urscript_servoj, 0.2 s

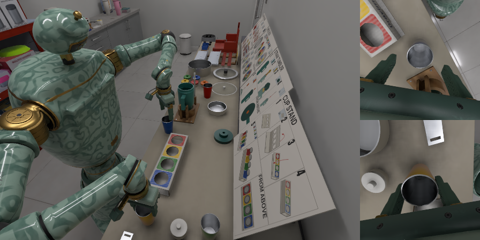R joints 83 62 -81 119 113 -107 3, 433 -280 81, 1 0 -100, -100 4 -1, 57. L joints 114 48 -107 133 120 -94 155, 369 177 130, 0 1 -100, -68 73 1, 88. Torso joints 272. Base. Camera 645 -520 698, -22 74 -64, 97 25 -5
servoj([1.4503, 1.0864, -1.4193, 2.0854, 1.9726, -1.8599, 0.0483]) # right
rq_move(122) # right
servoj([1.9848, 0.8328, -1.8743, 2.3251, 2.0928, -1.6457, 2.7134]) # left
rq_move(51) # left
set_torso([0.272])
set_base([0.000, 0.000, 0.0000])

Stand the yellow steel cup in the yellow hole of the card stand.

servoj([1.5559, 1.0592, -1.4198, 2.1051, 2.1045, -1.9518, 0.1399]) # right
rq_move(145) # right
servoj([1.9841, 0.8341, -1.8743, 2.3244, 2.0922, -1.6456, 2.7115]) # left
